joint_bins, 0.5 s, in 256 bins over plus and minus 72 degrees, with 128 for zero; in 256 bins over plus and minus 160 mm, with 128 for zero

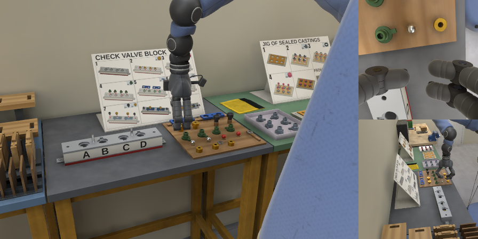R joints 120 29 -119 125 -65 13 37, 616 -97 92, 1 0 -100, -82 57 -1, 20, tips 0 -22 159, 15 21 160, -15 21 160. Torso joints 639. Camera -52 579 520, 65 -65 -39, -71 -70 0

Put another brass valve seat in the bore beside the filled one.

134 148 123 148 125 123 133 34 128 128 128 128 128 128 128 128 128 127
